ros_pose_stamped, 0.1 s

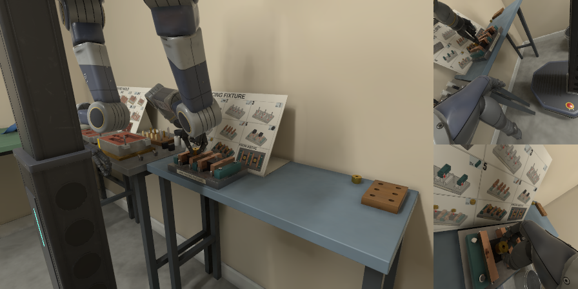R 349 70 899, 0 -1 -100, 70 -71 1, 12, tips 7 34 123, 24 64 125, 5 58 123, -10 43 56, -22 42 50. L 52 321 837, 0 0 -100, -70 71 0, 96, tips 15 12 123, 21 -106 124, 4 -106 125, -13 -107 122, -28 -104 102. Base. Camera -251 -640 1203, 68 67 -30, 70 -72 -4
right_pose: {position: {x: 0.3490, y: 0.0701, z: 0.8986}, orientation: {x: 0.925, y: 0.379, z: -0.001, w: 0.006}}
right_gripper: {position: 0.0118}
right_thumb: {thumb_x: 0.0073, thumb_y: 0.0340, thumb_z: 0.1225}
right_index: {index_x: 0.0238, index_y: 0.0636, index_z: 0.1249}
right_middle: {middle_x: 0.0049, middle_y: 0.0580, middle_z: 0.1231}
right_ring: {ring_x: -0.0098, ring_y: 0.0432, ring_z: 0.0559}
right_little: {little_x: -0.0220, little_y: 0.0419, little_z: 0.0504}
left_pose: {position: {x: 0.0515, y: 0.3210, z: 0.8374}, orientation: {x: -0.378, y: 0.926, z: 0.000, w: 0.002}}
left_gripper: {position: 0.0960}
left_thumb: {thumb_x: 0.0151, thumb_y: 0.0120, thumb_z: 0.1231}
left_index: {index_x: 0.0211, index_y: -0.1057, index_z: 0.1242}
left_middle: {middle_x: 0.0040, middle_y: -0.1062, middle_z: 0.1253}
left_ring: {ring_x: -0.0125, ring_y: -0.1069, ring_z: 0.1215}
left_little: {little_x: -0.0281, little_y: -0.1044, little_z: 0.1022}
base: {forward: 0.0000, left: 0.0000, turn_left: 0.000}

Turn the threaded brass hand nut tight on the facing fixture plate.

right_pose: {position: {x: 0.3523, y: 0.0738, z: 0.9002}, orientation: {x: 0.926, y: 0.377, z: 0.000, w: 0.000}}
right_gripper: {position: 0.0005}
right_thumb: {thumb_x: 0.0153, thumb_y: 0.0551, thumb_z: 0.1151}
right_index: {index_x: 0.0218, index_y: 0.0525, index_z: 0.1208}
right_middle: {middle_x: 0.0048, middle_y: 0.0509, middle_z: 0.1191}
right_ring: {ring_x: -0.0099, ring_y: 0.0434, ring_z: 0.0559}
right_little: {little_x: -0.0213, little_y: 0.0411, little_z: 0.0510}
left_pose: {position: {x: 0.0522, y: 0.3213, z: 0.8372}, orientation: {x: -0.378, y: 0.926, z: 0.000, w: 0.001}}
base: {forward: 0.0001, left: 0.0001, turn_left: 0.000}
